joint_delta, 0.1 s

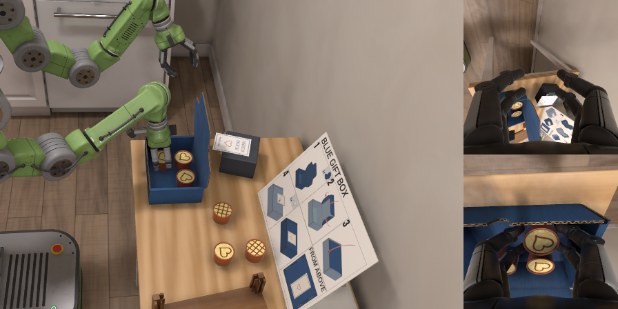R joints -27 -2 53 62 126 134 66, 511 4 34, 14 0 -99, 0 100 0, 48, tips 19 -33 146, 18 31 146, -18 33 146, -18 -33 146. L joints 15 20 24 99 93 -164 -103, 593 265 186, 44 -17 -88, 90 14 42, 51, tips 19 33 146, 18 -34 146, -18 -34 146, -18 34 146. Torso joints 716. Base. Camera 360 -1131 1264, 22 67 -71, 98 -16 14

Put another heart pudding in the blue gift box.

R499500502499498502499504t500499500i500504500m500501500r500499500 L499502497501498502499501t500500500i500500500m500500500r500500500 B500500500
